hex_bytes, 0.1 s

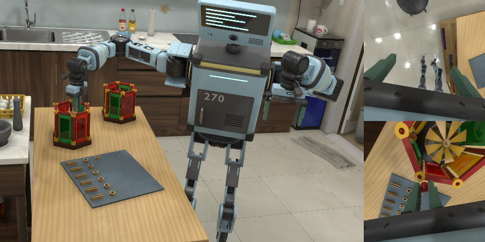R -408 809 1847, 0 100 0, 31 0 95, 15. L 422 565 1380, 0 100 0, -99 0 15, 110. Base. Camera 1025, 5 41 91, 99 -11 0

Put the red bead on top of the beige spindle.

8D18BD8098067FB88AFFF800800800800800800000800800800
